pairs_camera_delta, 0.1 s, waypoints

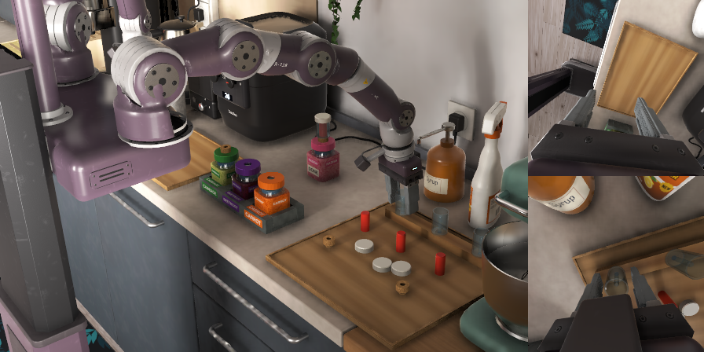R 311 58 1736, 16 85 50, 49 37 -79, 52. L -303 -178 1986, 4 89 45, 70 -34 62, 69. Base. Camera 914, -5 -89 -46

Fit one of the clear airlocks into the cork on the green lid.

R: position x=+0 y=+0 z=+0 rotation rx=+0.0 ry=-0.9 rz=+0.1 grip=-24 | L: position x=+0 y=+0 z=+1 rotation rx=-0.1 ry=+0.0 rz=+0.0 | base forward=+0 left=+0 turn_left=+0.0
